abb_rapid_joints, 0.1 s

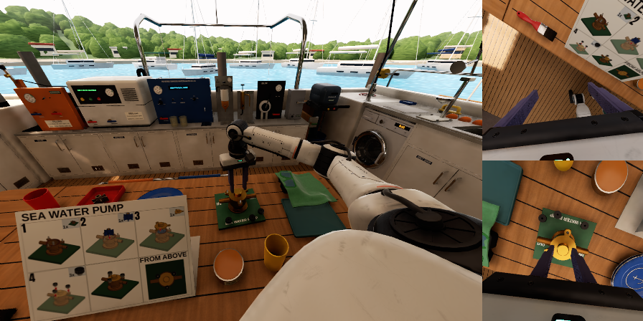R joints 61 60 -55 84 -106 97 45, 494 -423 130, 0 0 -100, 44 90 0, 44. L joints 116 49 -100 95 -72 98 -134, 469 260 310, 0 0 -100, 0 -100 0, 128. Torso joints 365. Base. Head -46 33. Camera 132 -64 595, 58 -61 -54, -72 -69 0
T_ROB_R: MoveAbsJ [60.7,59.7,-55.1,84.0,-105.6,97.2,45.0], vmax, fine, tool0;
T_ROB_R: g_MoveTo 43.6;
T_ROB_L: MoveAbsJ [115.5,48.6,-99.9,95.0,-72.4,97.9,-133.8], vmax, fine, tool0;
T_ROB_L: g_MoveTo 128.0;
Set_torso [365.4];
Set_base [0.0,0.0,0.0];
Set_head [-46.1,32.7];

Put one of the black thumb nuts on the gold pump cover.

T_ROB_R: MoveAbsJ [59.7,64.7,-54.7,91.8,-102.6,97.5,31.5], vmax, fine, tool0;
T_ROB_R: g_MoveTo 35.6;
T_ROB_L: MoveAbsJ [115.5,48.6,-99.9,95.1,-72.4,97.9,-133.7], vmax, fine, tool0;
